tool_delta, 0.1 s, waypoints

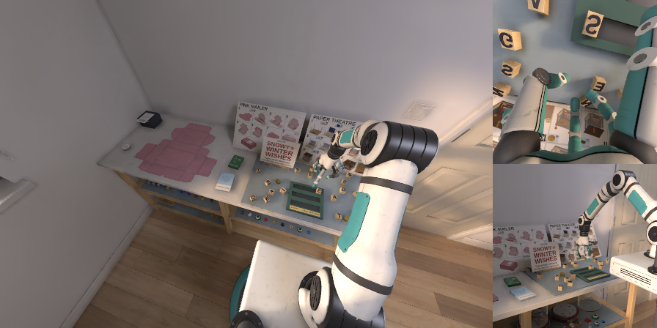R 430 756 535, 2 100 -1, -52 1 85, 37, tips 0 -27 147, 113 -36 129, 15 22 147, -15 21 146, -113 -37 129. Base. Camera 828, 0 78 62, 100 0 0

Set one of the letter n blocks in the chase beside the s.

R475518503500501571499t500499500i500500500m501500500r500500500l499500500 B500501500
